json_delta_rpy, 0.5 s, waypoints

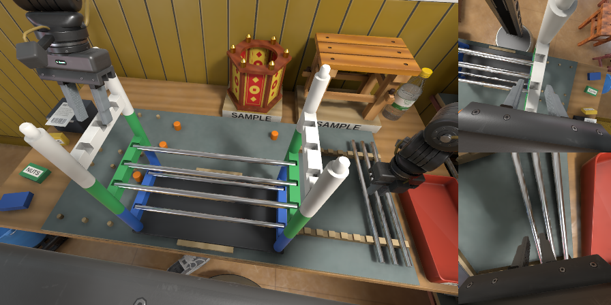R 482 -388 100, 0 0 -100, 1 -100 0, 20. L 390 320 407, -29 0 -96, 2 100 -1, 43. Base. Head 9 54. Camera 122 11 717, 58 9 -81, 15 -99 0

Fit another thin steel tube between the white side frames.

{"right": {"position": {"x": 0.0, "y": -0.1, "z": -9.2}, "rotation": {"roll": 0.1, "pitch": -0.5, "yaw": 0.0}}, "left": {"position": {"x": 29.4, "y": 44.8, "z": 15.0}, "rotation": {"roll": -7.3, "pitch": -6.2, "yaw": -34.3}}}
